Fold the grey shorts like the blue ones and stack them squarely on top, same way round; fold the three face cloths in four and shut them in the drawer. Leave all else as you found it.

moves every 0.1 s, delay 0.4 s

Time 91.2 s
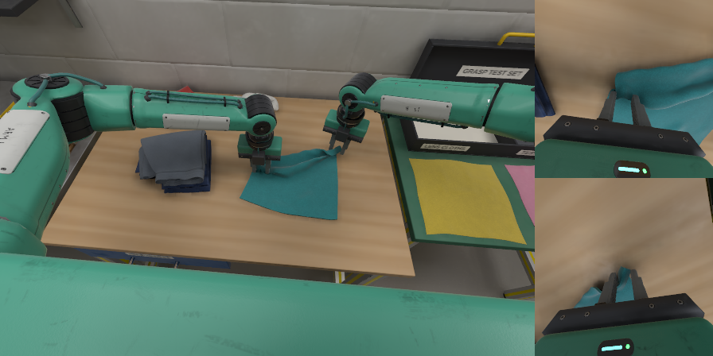C558 R557656373500600500591500459034e620567313 L497656354500600500600500492034e410578332 E505557

R501484484500495500505e507489495 L495484491500500500505e494490500
R501489483500495500500 L496489491
R502490481500495500497 L496490491500500500497
R501491478500495500500 L495491489
R501491477500495499500 L495491488
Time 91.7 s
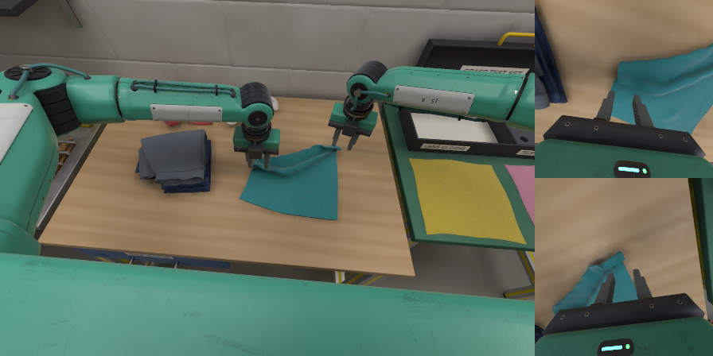C558 R558646369499600500595501467034e624561310 L495646352500600500600500492034e406573332 E505557

R501492475500495499500 L495492488
R501493473499495500500 L495493488
R501494471499495500500 L495494487
R501494469500495500500 L496495486
R501495466500495500500 L496495485
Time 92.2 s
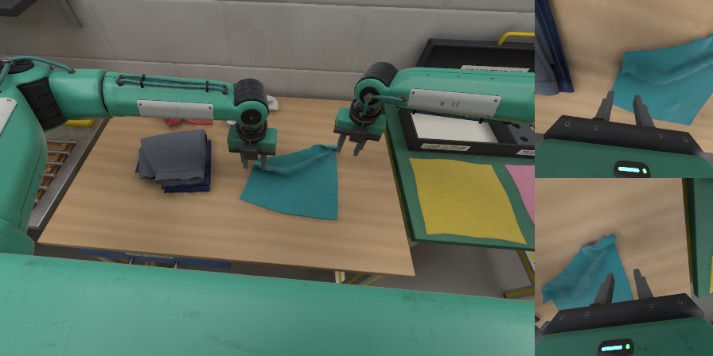C558 R559641359500600500597500476036e630557306 L493641347500600500600500492036e403570331 E505557

R501496465500495500500e511497489 L495496485
R501497466500495500500e511497489 L495497486
R500498468500496500500e510499490 L495498486
R500499473499497500500e508501492 L496499489
R500499480499498500500e503499495 L497499492
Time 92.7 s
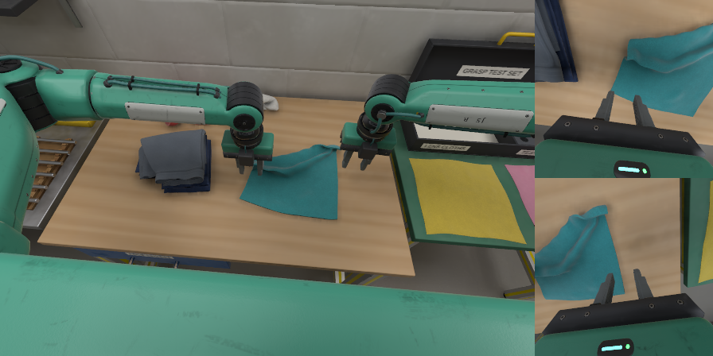C558 R559638344500600500599500485036e637556299 L491638340500600500600500492036e400569330 E505557

R500499489e502498498 L499500495
Re500501500
L500499499
hold
R499499499 L499499499
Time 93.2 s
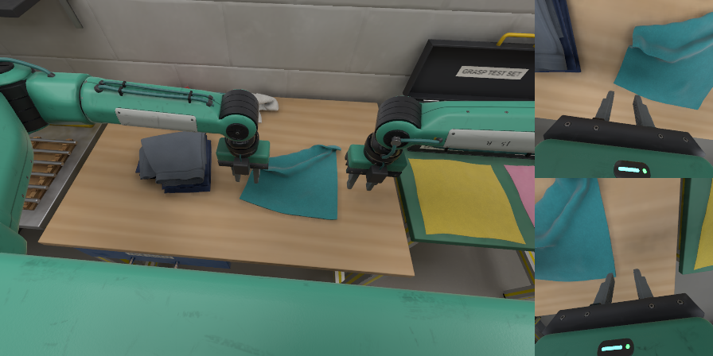C558 R560637329499600500600501492036e642555294 L489638335500600500600500492036e397569329 E505557

R495501497 L499501499500501500500
R490504494 L499504499500502500500
R485507491 L498507499500504500500
R481510489500501500503 L498510499500505500503
R479513488 L498512499500506500500
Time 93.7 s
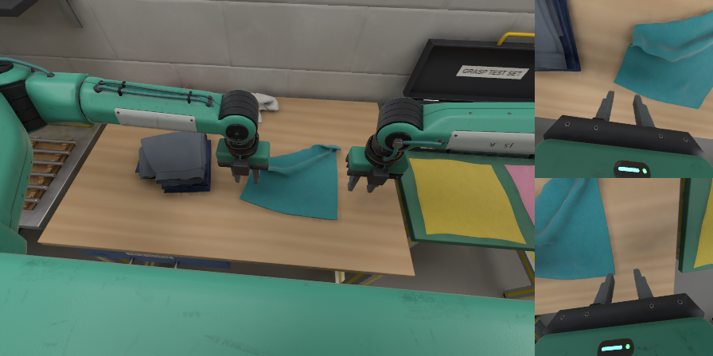C558 R560637328499600500600501492036e642555294 L489638334500600500600500492036e397569328 E505557

R480516488500502500495 L498514499500507500495
R484517490 L498516499500507500500
R488518492501501500500 L498518499500507500500
R492519495501501500500 L499519499500506500500e503507500
R495520497500501500500 L500518499501505500500e504505501
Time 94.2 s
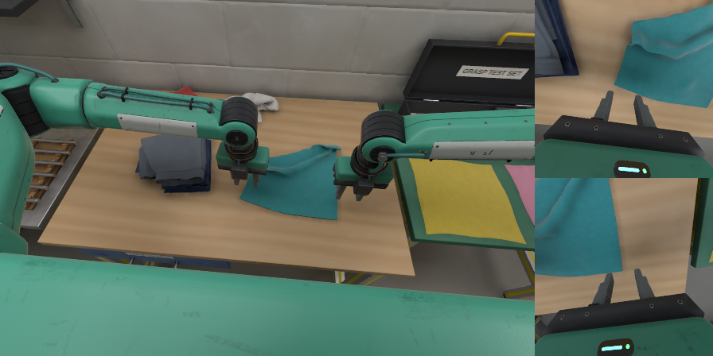C558 R552642324500600499600500491039e637559300 L488642334500600500599500485039e397571328 E505557

R498521499 L500519499501503500500
R499520499e495510503 L500519499
R500516499e497506502 L500516499
R500511499 L500510499
R500506499 L499505499
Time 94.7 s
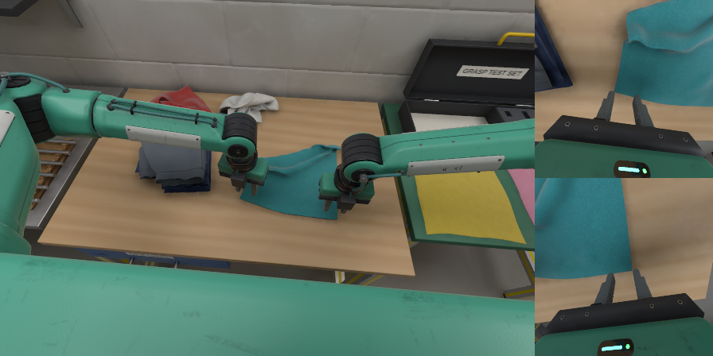C558 R546652321500600500599500489034e632565304 L487652334500600500596500473034e398575328 E505557

hold
hold
L500499499
hold
R500500499 L500500499
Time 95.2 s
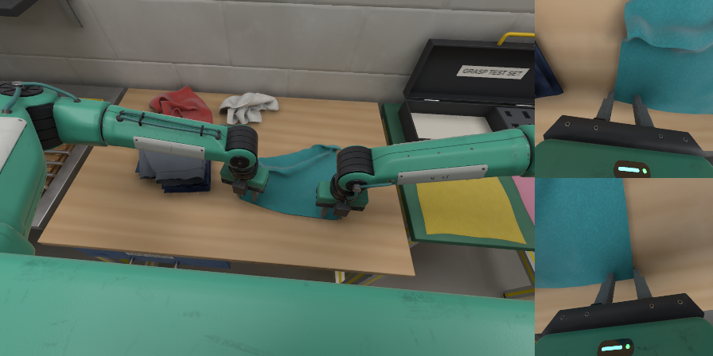C558 R546660321500600500599500489034e630569305 L487659334500600500596500472034e399579327 E505557

R500501499 L500501499
R500502499 L500502499
R499502499 L500502499
R499502499 L500502499
R500503499
hold
L500502499
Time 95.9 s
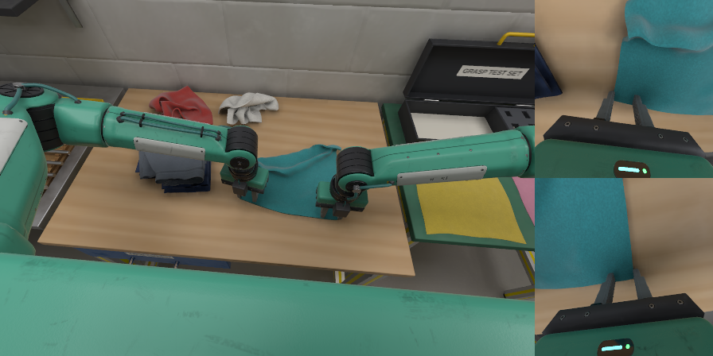C558 R546661321500600500599500489034e630570305 L487660334500600500596500472034e399579327 E505557

hold
R500501499500500500493 L500501499500500500493
R499502500
R498502500500500499495 L501502499500500500490
L502502498
R498502499500500500495 L502501498499500500493
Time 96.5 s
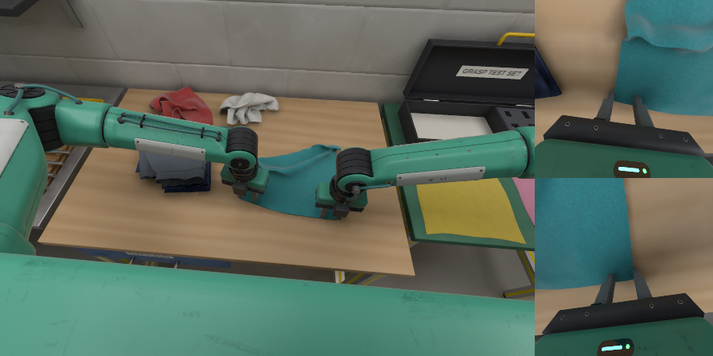C558 R546661321500600500599500489034e630570305 L488660334500600500596500472034e399579328 E505557

R497502499 L502501498
R498502499500500500494 L502502499500500500495
R497502499 L502502498
R498502499500500500496 L501501498500500500496
R497502499 L502501498
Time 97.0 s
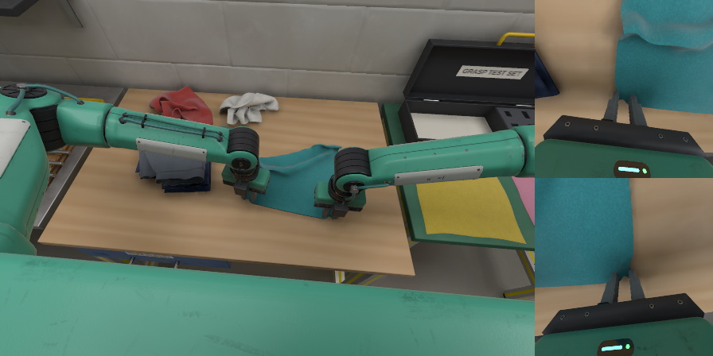C558 R545661321500600500599500489019e629570306 L489660334500600500596500472018e400580328 E505557

R498502499500500499497 L502502498500500501497
R498502499 L502502498
R498502499 L502501498500501500495
R497502499 L503502498
R497502500
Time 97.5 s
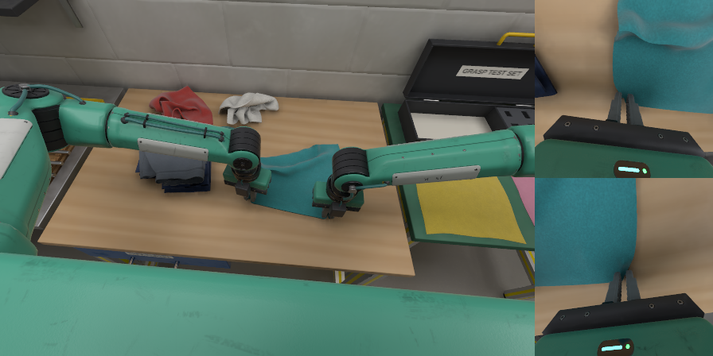C558 R544661321500600501599500489010e628570306 L489660334500600500596500472010e400580328 E505557

L501501498
hold
hold
hold
L501502499
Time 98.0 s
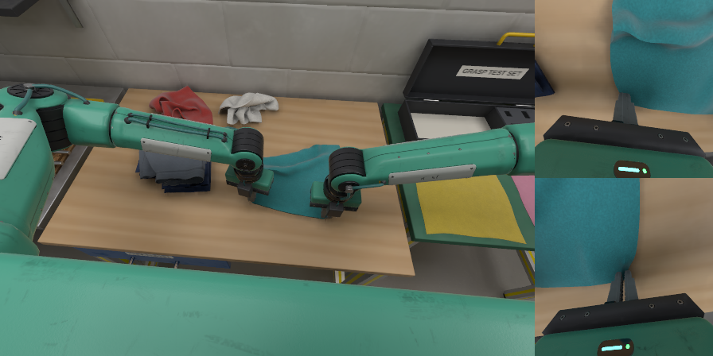C558 R543661321501600501599499489005e627571307 L491660333500600500596500472000e402580329 E505557

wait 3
R500500500 L500499499500499500500
R500497500 L500496499
R500493501500500501495 L501492500500499500500
R501488502 L501488500500499500500
R501485502 L501485500500498499500
R501484503 L500485500500498499500
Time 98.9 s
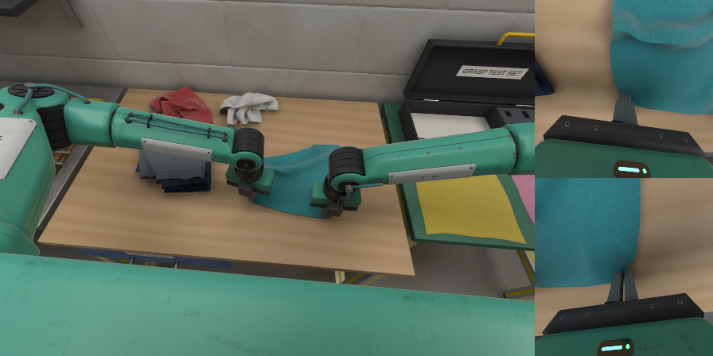C558 R543661321501600500599499489005e627571307 L491660333499600500596501473000e402580329 E505557

R501485503 L500485500500498500500
R501485503499500500500 L501485501500498500500
R501486503 L501486501500498500500
R501487502 L500487500
R501490501 L501490500500499500500
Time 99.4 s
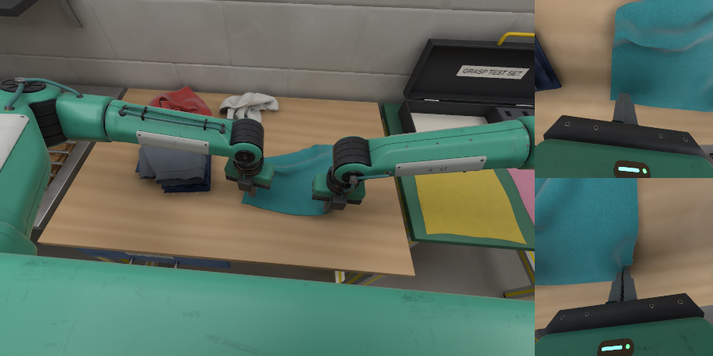C558 R543655323500600500599500489003e629567306 L491653333500600500597500475000e401578329 E505557

R501492501 L501493500500499500500
L500496499
hold
hold
hold
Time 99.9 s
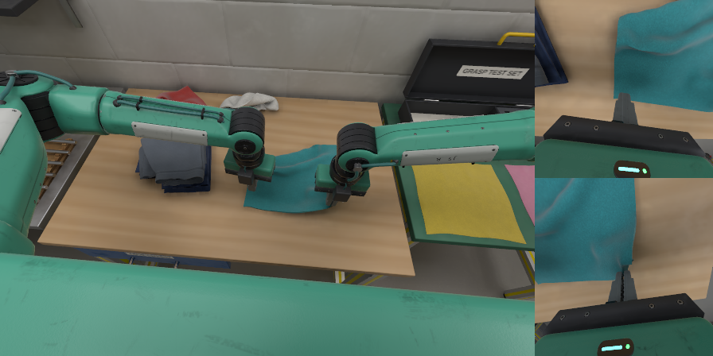C558 R544648324500600499599500489003e630564306 L492647334500600500598500478000e401575329 E505557

L500502497500498500514
L501504494500496500528
L501508490500494500500
L501511488500493500525e503506500
L501514490500492500500
L501515494500493500500
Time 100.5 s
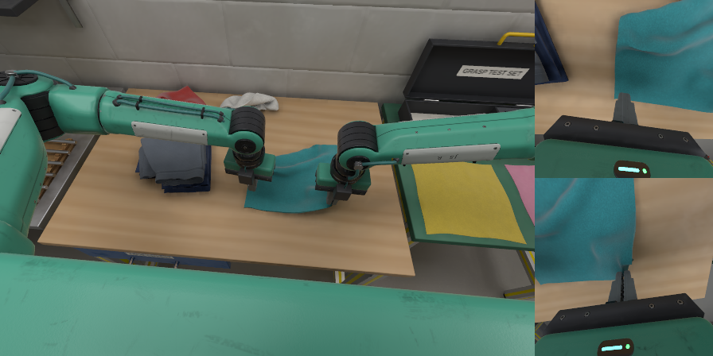C558 R544648325500600499599500489003e630563306 L492647333500600500598500480008e401574329 E505557

L500516497500496500500
L499515498
L499512499
L500509499
L500505499
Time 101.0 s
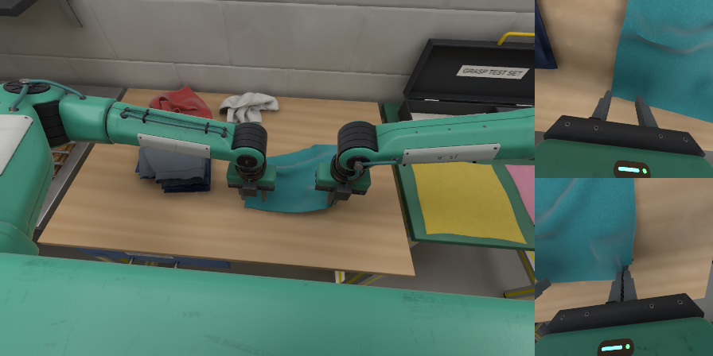C558 R544648325500600499599500489003e630563306 L492654329500600499600500492044e402578329 E505557

hold
hold
hold
hold
L500500499
